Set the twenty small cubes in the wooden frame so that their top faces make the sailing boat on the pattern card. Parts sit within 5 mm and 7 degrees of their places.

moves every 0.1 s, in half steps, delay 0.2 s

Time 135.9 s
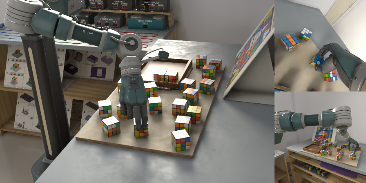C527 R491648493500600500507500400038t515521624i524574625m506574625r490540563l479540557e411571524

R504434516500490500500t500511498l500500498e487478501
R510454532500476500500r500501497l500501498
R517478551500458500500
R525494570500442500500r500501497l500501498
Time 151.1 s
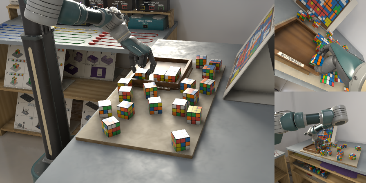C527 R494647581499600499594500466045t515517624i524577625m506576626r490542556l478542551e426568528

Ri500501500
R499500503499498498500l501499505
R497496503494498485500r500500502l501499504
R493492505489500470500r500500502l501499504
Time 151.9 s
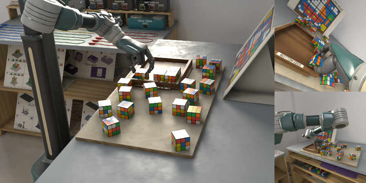C527 R494645581521597491592477468048t515515624i524578625m506578626r490540564l479539559e423574526

R527500492
R527500492
R521498494
R518498497
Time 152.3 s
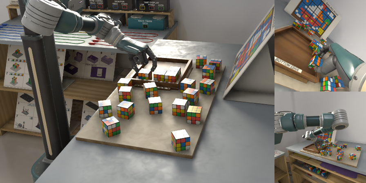C527 R498645580525596490591473468048t515515624i524578625m506578626r490540565l479539560e424574527

R512498498
R508498499
hold
hold
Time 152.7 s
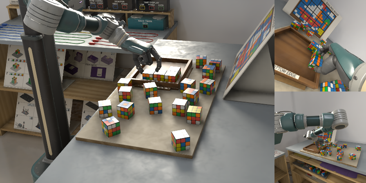C527 R501645579525596490591473468048t515515624i524578625m506578626r490540566l479539560e425574527

hold
R501486502504500516500
R503472501509502529500t500499500i500502500m500502500e506452504
R515462505514508535500e521440509
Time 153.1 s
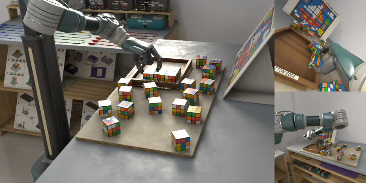C527 R501645578522597491592476468048t515515624i524578625m506578626r490540566l479539560e425572527

R527464513515518533500e544448520
R548476531512534521500e582466535
R567490545505550509500e618486557
R584500558501564502500e643502582
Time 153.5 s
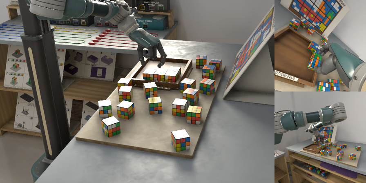C527 R506638581501600500589499455051t515514624i524580625m506580626r490540566l479539560e435562531

R596500562500572500500e644514601
R602498564499576498500e634522616
R600498565497578499500e619526626
R597500563497576499500e602530632
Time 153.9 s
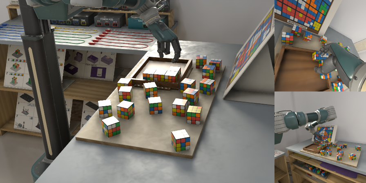C527 R522638591500600501564501423051t515514624i524580625m506580626r490540566l479539560e456563544

R595504562499574498500e588536640
R587504554499568498500
R577508550499560498500
R560508539499548498500
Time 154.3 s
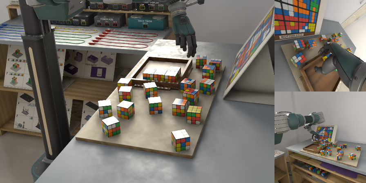C527 R542639603500600500517500401051t515514624i524580625m506580626r490540566l479539560e478569570

R545506528499536498500e521552599
R527502515499522498500e507544564
R511502506e505530536
R503498501499504498500
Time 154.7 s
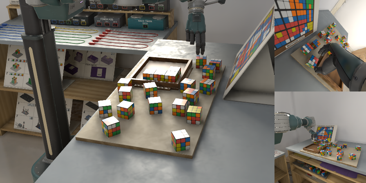C527 R554640611499600500485500401051t515514624i524580625m506580626r490540566l479539560e486577595

hold
R497500499
hold
hold
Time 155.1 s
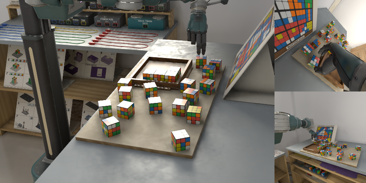C527 R555640611500600500482500402051t515514624i524580625m506580626r490540566l479539560e486581599

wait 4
R497500499
hold
hold
hold
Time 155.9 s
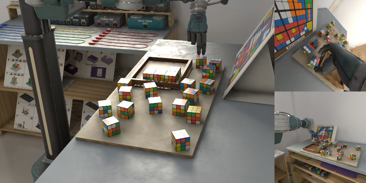C527 R555640611500600500482500402051t515514624i524580625m506580626r490540566l479539560e486581599

R498514501
R497528499
R497538499
R497534499
R497526499
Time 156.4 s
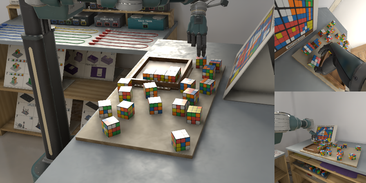C527 R555643611500600500482500402051t515514624i524580625m506580626r490540566l479539560e486583599

R496516501t500503500i500497500m500497500
R498508501t500505500i500495500m500495500
Rt500505500i500495500m500495500
R498500501t500505500i500495500m500494500
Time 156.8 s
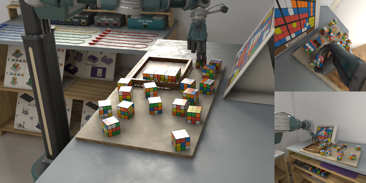C527 R555649610500600500482500402048t515516624i524579625m506579626r490540566l479539560e486586600

Rt500504500i500495500m500495500
Rt500502500i500499500m500499500
Rt501507499i499498500m500498499r500500499l500500499
Rt501511498i499496499m500496498r500500497l501500497
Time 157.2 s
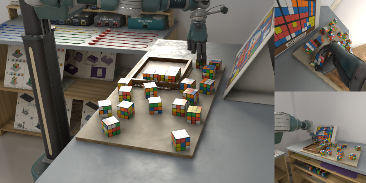C527 R555649610500600500482500402040t515519625i524573626m506573626r490540566l479539560e486586600

R496490501t501511498m500495498
R498474501t501512498i500493499m500493498r500500497
R498452501r500500497l500500498
R498432501t500512498l500500498
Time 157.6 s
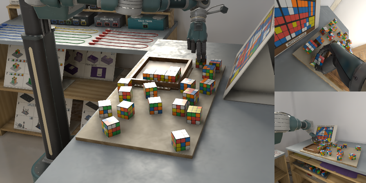C527 R555647610500600500482500402038t515521624i524574625m506573625r490540563l479539557e486585600

R495428498500496500500r500500497l500500498
R490438495500488500500i499494499r500500497l500501498e502460471
R481460490500476500500
R471480481500458500500r499501498l500501498
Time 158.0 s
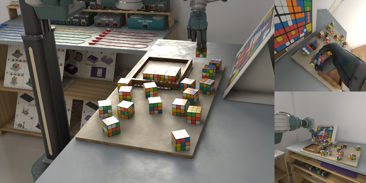C527 R554635610500600500486500401038t515521624i524573626m506573625r491540559l479540554e486578595

R460496473500442500500
R451500467500430500500
R447500467501426502500t501512498r500501499l500501498
R445500468501424502500e438476389
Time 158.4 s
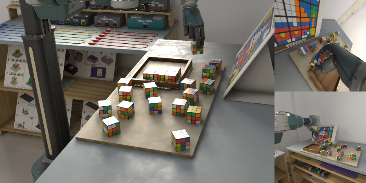C527 R547632605501600500522500403038t515521624i524573626m506573625r490541557l478541552e480574575

R445502468501422502500e430472394
R447504467500422500500r500502499
R448506471500426500500
R453506473500434500500
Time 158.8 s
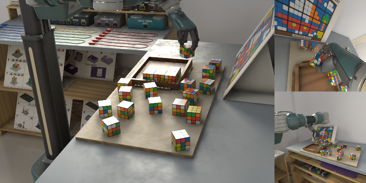C527 R536633598500600500569500428038t515521624i524573626m506573625r490542556l478542551e466569553

R462504478501446502500
R473502485501460502500
R484500491500474500500
R490500497500486500500
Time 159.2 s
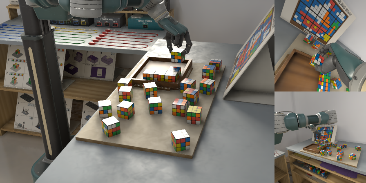C527 R529634593500600500591500458038t515521624i524573626m506573625r490543556l478542551e455569542

R496500500
hold
hold
hold
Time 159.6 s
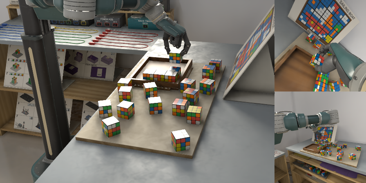C527 R527634592500600500594500466038t515521624i524573626m506573625r490543556l478542551e450570539

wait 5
R500500504
hold
hold
hold
R500506500504500499500e494500496
R501514497505500496500
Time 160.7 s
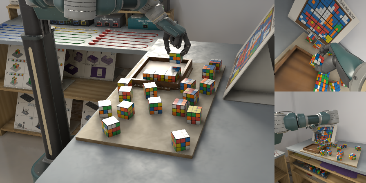C527 R527634592500600500594500466038t515521624i524573626m506573625r490543556l478542551e450570539

R501530497
R500544500502500499500
R500550500
R501542497
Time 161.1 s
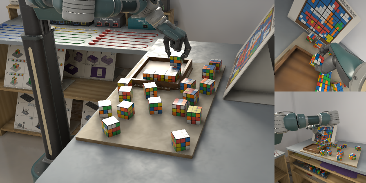C527 R528639591501600502594499466038t515521624i524573626m506573625r490543556l478542551e449571538

R501530497
R499520498t501509498i500495499m500496499
Rt500503500i500498500m500499500
Rt500499500i500501500m500501500
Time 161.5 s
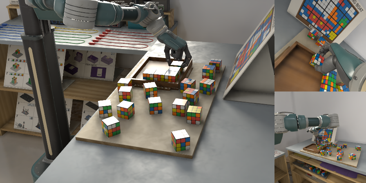C527 R528646591501600503594500466038t515521624i524573626m506573625r490543556l478542551e450576539

Rt500499500i500502500m500501500
Rt500499500i500502500m500502500
Rt500498500i500503500m500503500
Rt500496500i500504500m500504500
Rm500502500r500499501l500499501
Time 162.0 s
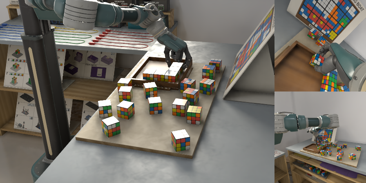C527 R528647590501600503594500466042t515518625i524575626m507575625r490543556l478542551e450577539

R499500503m500501500r500499502
Rr500498506l500499504
Rr500499504l501499504
Rr500497504l501499506
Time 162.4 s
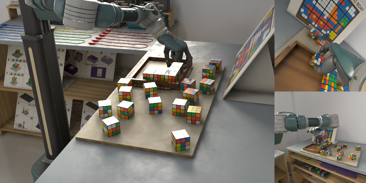C527 R528647590501600503594500466049t514515625i524579626m507578625r490542557l478541551e450577539

Rt500501500r500499505
Rl500499504
Rl500500502
hold
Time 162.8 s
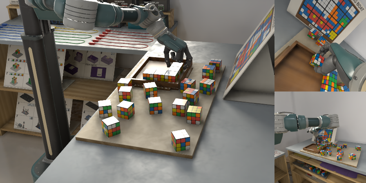C527 R528647590501600503594500466049t515515625i524579626m507578625r490539563l479539557e450577539

R499490503r500500501e500490500
R499474503e500482500
R513460499498500501500t500498500i500501500m500502500e505476502
R535456495494502502500e518476513
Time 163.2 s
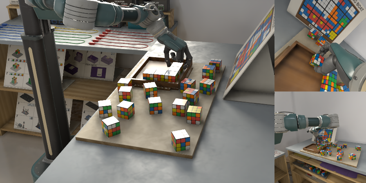C527 R528646590501600503594500466048t515515625i524579626m507578625r490540566l478539559e450577539

R569464491494504502500e539478530
R604484486496506501500e556492545
R615502482498506501500
R605508483500506500500
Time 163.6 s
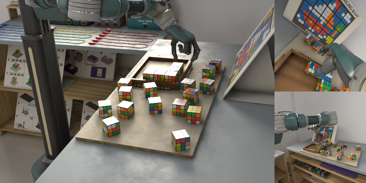C527 R538639589500600500593500464051t514514625i524579626m507580625r490540566l478539559e454572541

R574508487499504498500
R540506493
R515502499
hold
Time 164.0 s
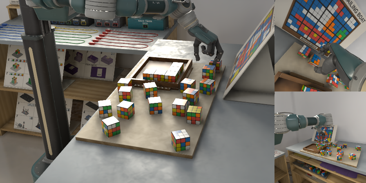C527 R557640585499600500592501461051t514514625i524580626m507580625r490540566l478539559e464574551

hold
hold
R501512502500502500500
R503524501
R503534501e508512510
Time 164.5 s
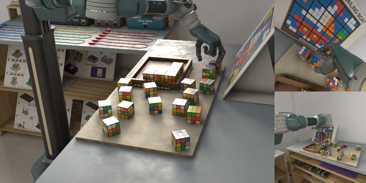C527 R558641585500600500592500461051t514514625i524580626m507580625r490540566l478539559e465575552

R501532502e505514507
R499524503e501512504
R496518501t501503500i499497500m500497500
R498506501t501505500i499495500m500495500
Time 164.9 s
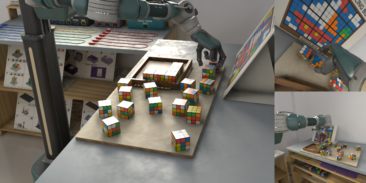C527 R559646585500600500592500460051t514514625i524580626m507580625r490540566l478539559e466577553

R499504503t500505500i500495500m500495500
Rt500505500i500494500m500495500
Rt500504500m500495500
Rt500500499i500499500m500499500
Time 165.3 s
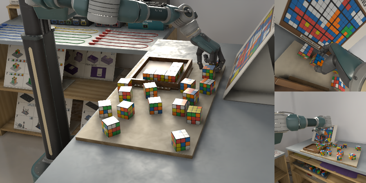C527 R558649585500600500592500460043t515518625i523575626m507576625r490540566l478539559e466579554

Rt500504499i500498499m500498499r500500499
Rt501509499i500496499m499497499r500500497l501500498
R499490503t501512498i499494499m499495498
R499472503r500500497l501500497
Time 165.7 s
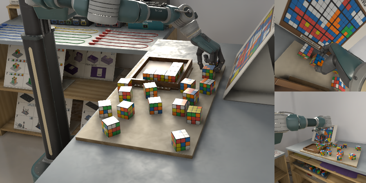C527 R559649585500600500592500460040t515519624i524573625m507573625r490540566l478539559e466579554

R499450503t501512498i499493499m500494499r500500497
R498432501r500500497l500500498
R494430502500506500500r500500497l500500498
R489440504500512500500r500500497l500500498e500466500
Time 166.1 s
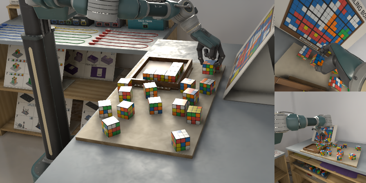C527 R558643585500600500592500460038t515520624i523573625m506573625r490540562l479539556e466576553

R473464508498526501500e498472501
R455482511498544501500t500512498m500495498r500501498l500501498e501482504
R439494513500562500500e508490510
R428498515500576500500
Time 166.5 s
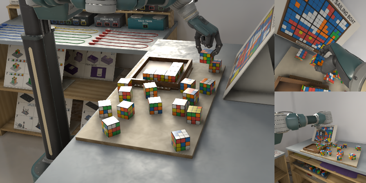C527 R555632585500600500586500449038t515520624i523572625m506572626r491540559l479540554e465570552

R420500516500582500500r499501498l500501498
R418500516498584501500
R418502516499584503500e520506524
R418506516501584502500r500502499e522480530
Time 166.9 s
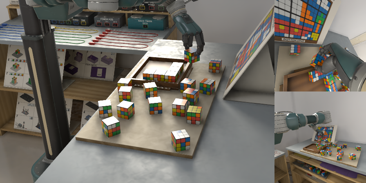C527 R540632588501600501549500413038t514520624i523572625m506573625r490541557l478541552e467569554

R422506515501580502500e518456530
R428506513498572501500e517448532
R442506511499560503500e510452526
R456504508499546503500e509464522
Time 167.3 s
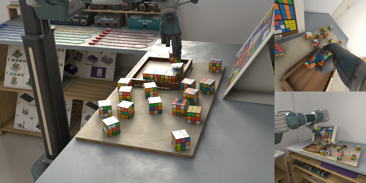C527 R525633590501600500496500400038t514520624i523572625m506573625r490543556l478541551e470565559

R472502506501530502500e506478515
R484500504501516502500
R493500503
hold
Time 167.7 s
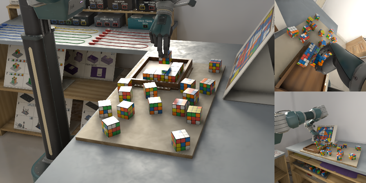C527 R517634592500600500467500406038t514520624i523572625m506573625r490543556l478541551e471557563

hold
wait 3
R500506506499502498500
R500514506497504499500
R500532506
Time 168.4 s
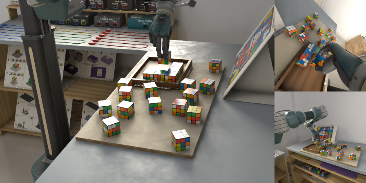C527 R517634592500600500467500406038t514520624i523572625m506573625r490543556l478541551e471557563

R500544504
R501548502
R504542499
R504530500
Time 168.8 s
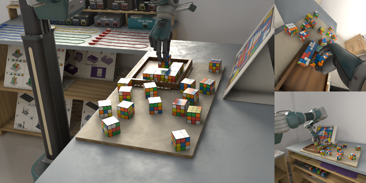C527 R517640592500600499465499406038t514520624i523572625m506573625r490543556l478541551e473561564

R503518501t501509499i500495499m500496499
R501508502t500503500i500498500m500499500
Rt500499500i500501500m500501500
Rt500499500i500502500m500502500
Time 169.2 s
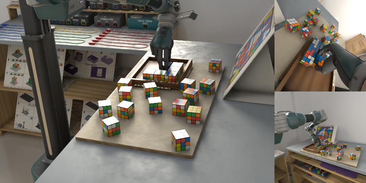C527 R518647592500600499465499406038t514520624i524572625m506573625r490543556l478541551e474566565

Rt500498500i500502500m500502500
Rt500498500i500503500m500502500
Rt500497500i500503500m500503500
Ri500503500m500503500r500499502l500499502
Ri500502500r500498506l501498505
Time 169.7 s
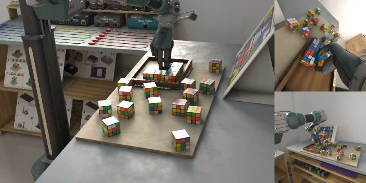C527 R518647592500600499465499406043t514517624i524575626m506575625r490543556l478541551e474566565

Rt501500500r500499505l500499504
R499498503498500501500t501500500r500499503
R500494506484500504500r500500502l500500502
R502490510469500510500r500500502e531498559
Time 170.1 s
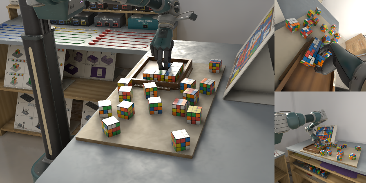C527 R518647592500600499465499406048t514515624i524578626m506578625r490541560l479540555e474566565

R502488512462500512500r500500502e536502572
R500488506465500514500r500500502l500500502e529504564
R495494493478500509500r500500502
R491498482r500500502
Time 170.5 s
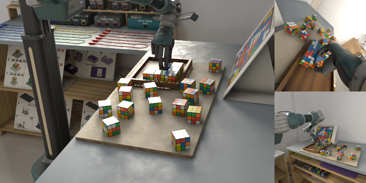C527 R518646592494598483466482408048t515515624i524578626m506578625r490541563l478540557e479566574

R488498475l501500501
R488498475r500499501
R491500478r500499501
R493500481l500499501
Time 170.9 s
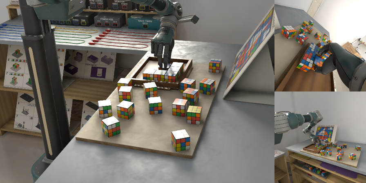C527 R517645589491596473466472410048t515515624i524578626m506578625r490541565l478540558e480566576

R494500490
R495498493
hold
hold
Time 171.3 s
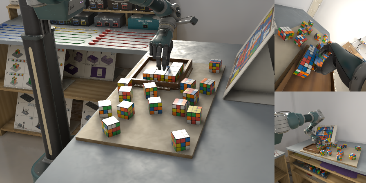C527 R515645585491596474466472410048t515515624i524578626m506578625r490540566l479539560e478565573

hold
R498486501515500494500
R497472497528498489500t500499500i500502500m500502500
R491462482538494488500
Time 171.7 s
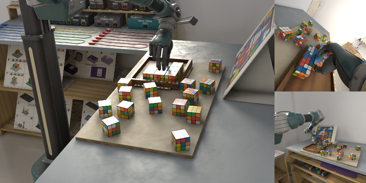C527 R515645584491596473466472410048t515515624i524578626m506578625r490540566l479539560e478565572

R483468466537484490500
R469478437526470494500e419468407
R457490411510456498500e410472410
R448502398502450499500e401480416
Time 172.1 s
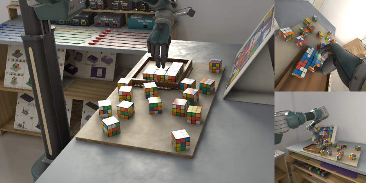C527 R514639581499600495470495405051t515514624i524580626m507580625r490540566l479539560e468559558

R449510400500450500500e391500416
R457510420500458500500e399524427
R469508441498470501500
R483504468498482501500
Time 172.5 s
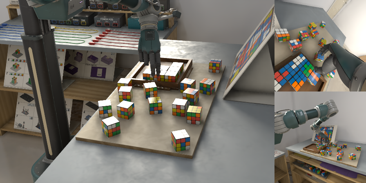C527 R504640560500600501506500400051t515514624i524580626m507580625r490540566l479539560e443556537

R492502486498492501500
hold
hold
R499498503500500500500
